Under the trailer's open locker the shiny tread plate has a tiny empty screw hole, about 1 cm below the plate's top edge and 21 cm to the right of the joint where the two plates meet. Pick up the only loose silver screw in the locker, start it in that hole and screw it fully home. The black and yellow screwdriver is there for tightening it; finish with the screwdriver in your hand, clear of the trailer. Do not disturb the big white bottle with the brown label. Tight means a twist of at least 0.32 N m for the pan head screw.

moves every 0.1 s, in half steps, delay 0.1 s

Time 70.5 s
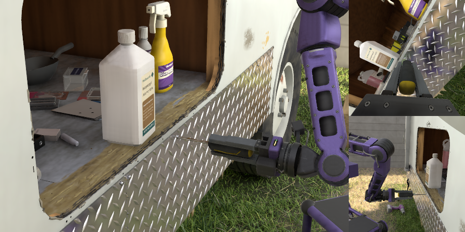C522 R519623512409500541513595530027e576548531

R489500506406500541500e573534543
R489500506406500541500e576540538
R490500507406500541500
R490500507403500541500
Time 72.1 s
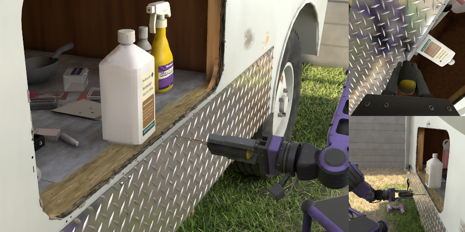C522 R519623512409500541486406468027e616571545

R491498504404500542500e497498500
R491500504404500542500e496496501
R491500504407500543500e493496500
R491502504406498541500e497498500
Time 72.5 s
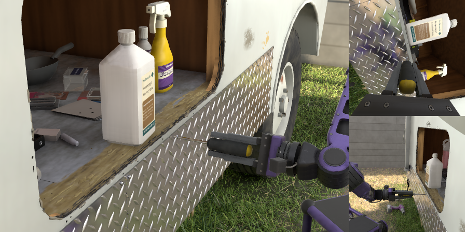C522 R519623512409500542521413545027e616571544

R491502504404498542500e504500502
R491502504404498542500e498498501
R490502503405498540500e496494501
R491502502405498540500e494492502
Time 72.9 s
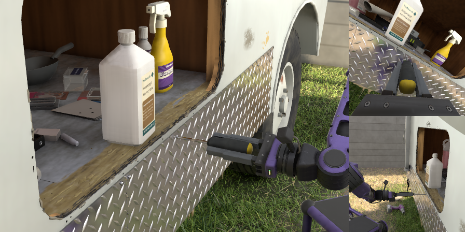C522 R519623513409499542541473588027e617572544

R491502502403498541500e496496501
R490502500404498542500e510506500
R490500500407496540500e535520496
R491498502423496534500e542524496
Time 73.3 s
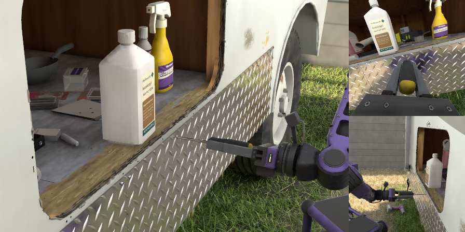C522 R519623512409500542537548579027e620574544

R491498502442498526500e534522495
R491498502462498519500
R491498502477498513500
R491498502489498506500
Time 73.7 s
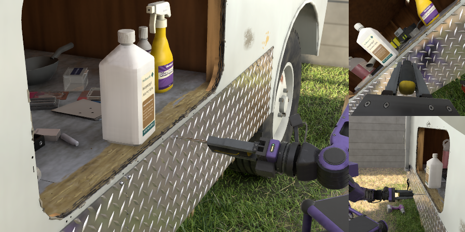C522 R519623512409500542528574561027e625578543

hold
hold
R500498500514498495500
R508498497532498486500
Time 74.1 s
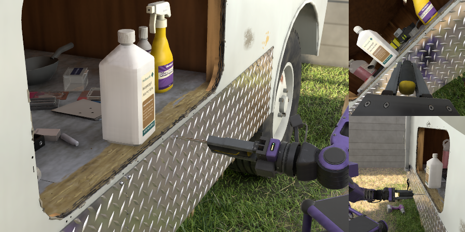C522 R519623512409501542529574561027e626578543

R509498496561498474500
R505500496583500464500e444462509
R502500499591500458500
R500500500593502457500
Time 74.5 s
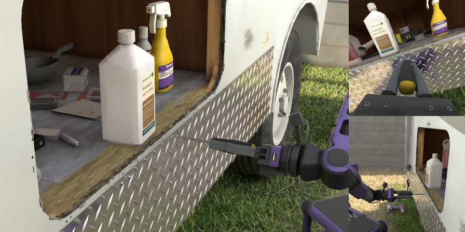C522 R520623512409500541540521589027e616570545

R501500502596502458500
R500500500596500458500e428456492
R500500500593500457500
R498500501593500457500
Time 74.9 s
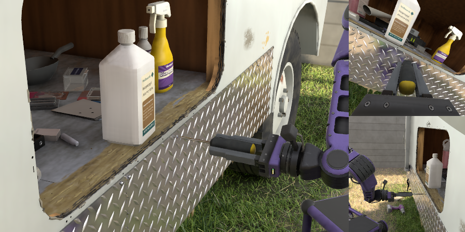C522 R520623512409500541536453581027e605563544

R500500500596500458500e426460476
R500500500596500458500
R500500500594502459500e456476481
R498500501594502459500e484492492
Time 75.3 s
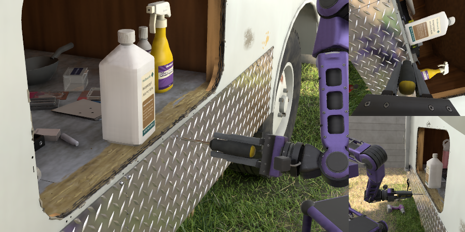C522 R520623512409500541508402518027e587553538

R500500500593502457500e500500500
R500500500595500456500e504500502
R500500500595500456500e503502500
R500500500594500459500e495500496
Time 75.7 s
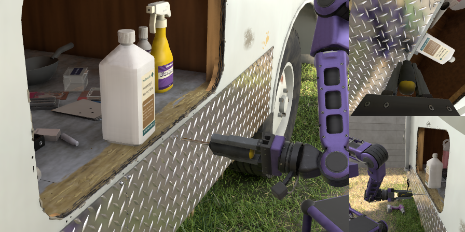C522 R520623512409500541477417449027e587553538

R500500500594500459500e491498494
R500500500596500458500e496498498
R500500500595500456500e492494496
R500500500595500456500e492494496
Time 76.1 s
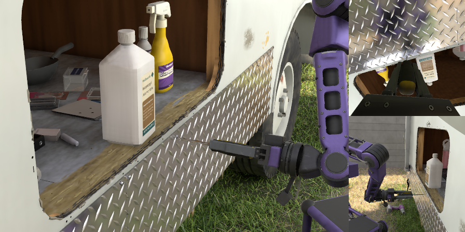C522 R520623512409500541460472413027e586553538

R500498500596500458500e495498496
R500500500594500459500e496498498
R498500501594500459500e491496494
R498500501596500458500e495498496
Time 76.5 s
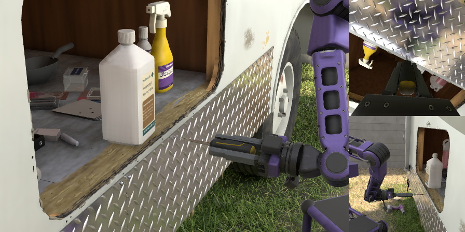C522 R520623512409500541466556425027e584552537

R500500500596500458500e499502498
R500500500594500459500e496498498
R500500500594500459500e483490490
R500500500596500458500e476488485
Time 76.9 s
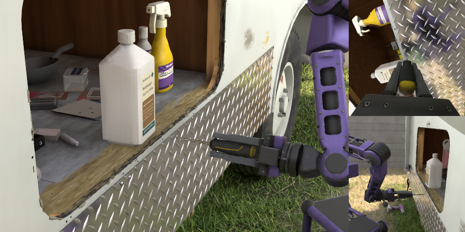C522 R520623512409500541488596475027e583551536

R500500500596502458500
R500500500591502458500e447478460
R500498500573500467500
R501500502549500478500e455480461
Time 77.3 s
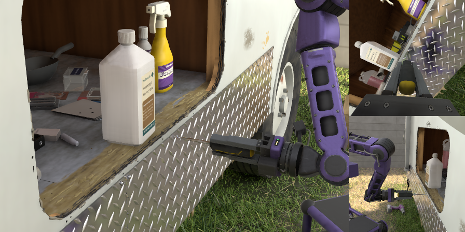C522 R520623512409500541519589542027e575547530

R500500500528502487500
R499500498515502494500
hold
R500500500
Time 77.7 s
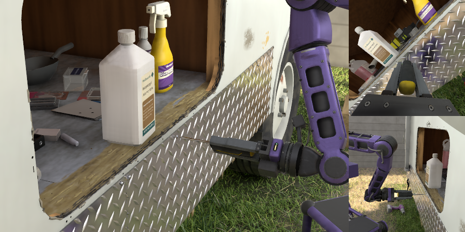C522 R520623512409500541526577559027e568545524

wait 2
R497500500
R494500502
R492500503
R492500503
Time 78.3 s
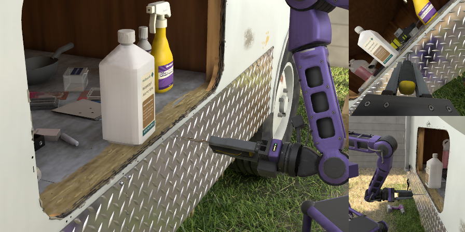C522 R519623512409500541526577558027e568545524

R492500503
R492500503
hold
hold
R491500504486500505500
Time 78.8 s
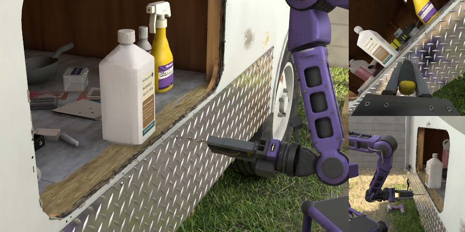C522 R518623513409499541526577558027e568545524

R489500506468500514500
R490500507441498525500
R490498507417500536500
R490498507407502540500e571528554
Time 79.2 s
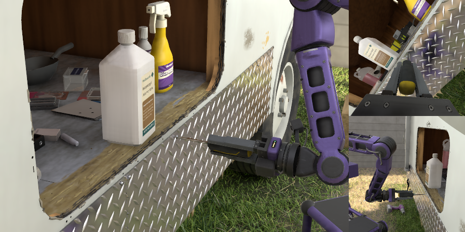C522 R518623513409500541516591538027e572546528

R490500507406502541500
R490500507404500542500
R489500506404500542500
R489500506406500541500
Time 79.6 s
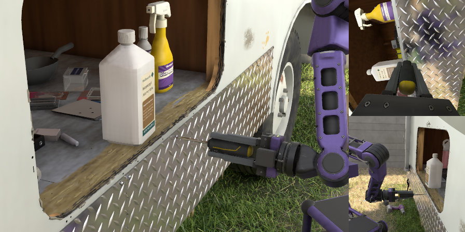C522 R519623513409499541482590461027e591556540

R489500506406498541500
R489500506404498542500
R489500506404498542500
R488498504404498542500
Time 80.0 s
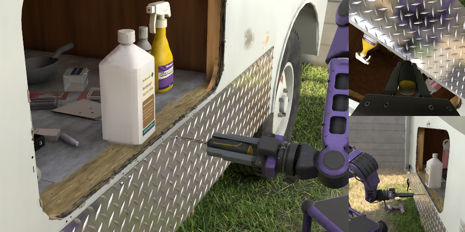C522 R519623513409499541462543418027e603562544

R488498504404500542500
R488498504406500541500e543528500
R489498506407498543500e518508501
R489498506405498544500e496494501
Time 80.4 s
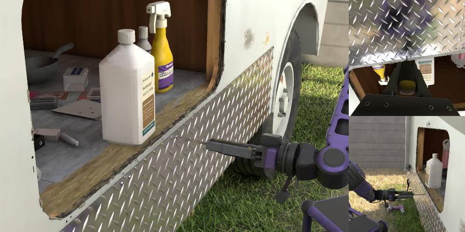C522 R519623513409500542460467414027e615571545

R489498506404498542500e496494501
R488498504404500542500e503502500
R489498506405500544500e500502500
R489500506405500544500e498498501
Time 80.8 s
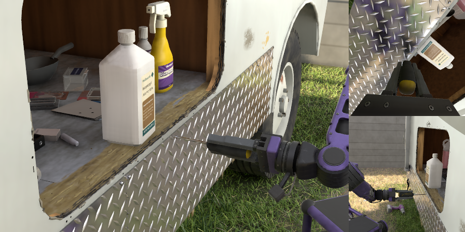C522 R518623513409500541485406469027e616571545

R491500504405500544500e491494502
R491500504406500541500e496496501
R491500504406500541500e503500500
R491500504404498542500e500498500
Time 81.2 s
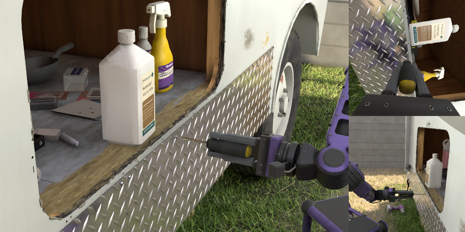C522 R518623513409500541517409537027e616571545

R491502504404500542500e498498501
R491502504404500542500e491494502
R491502504403498541500e496496501
R490502503405498540500e504498502
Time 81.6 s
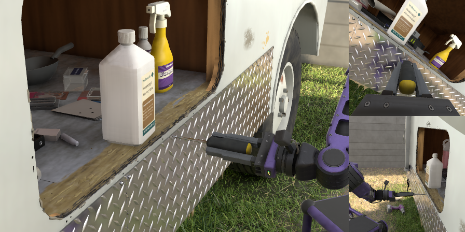C522 R518623513409499542538456581027e616571544

R490500503406498541500e500498500
R490500503404498542500e516510498
R490500503407498540500e539528495
R490498503423498534500e542530493
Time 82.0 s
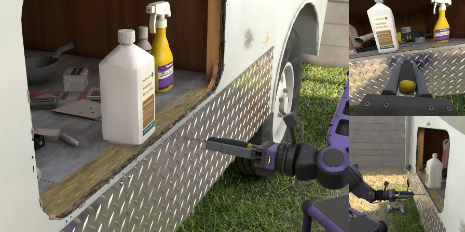C522 R518623513409500542538540583027e621575544

R490498503442498526500
R490498503462498519500
R490498503477500513500
R490496503489500506500
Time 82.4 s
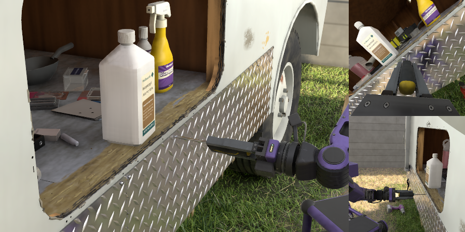C522 R518623513409500541528573562027e627579543

hold
R491498504
hold
R492498503503498500500
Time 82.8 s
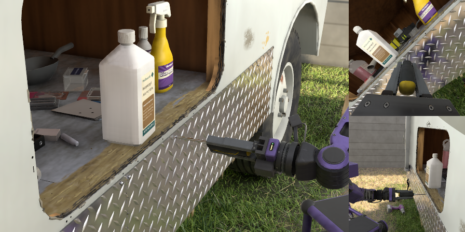C522 R518623513409500542527577558027e627579542

R500498500514498495500
R509498496530500487500
R509498496558500474500
R503500498582500463500e444458512
